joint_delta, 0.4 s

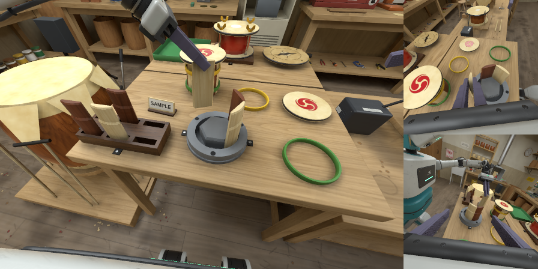R joints 13 79 17 101 -34 86 -64, 381 -291 277, 17 92 -36, 98 -12 16, 128. L joints 110 38 -93 86 -58 62 -25, 555 44 218, 21 -63 -74, -95 -32 0, 13. Torso joints 258. Base. Head 6 49. Camera 147 8 404, 65 6 -76, 10 -100 0

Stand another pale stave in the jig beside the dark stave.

R500500500500500500500500 L454390538345577598295487 B500500500
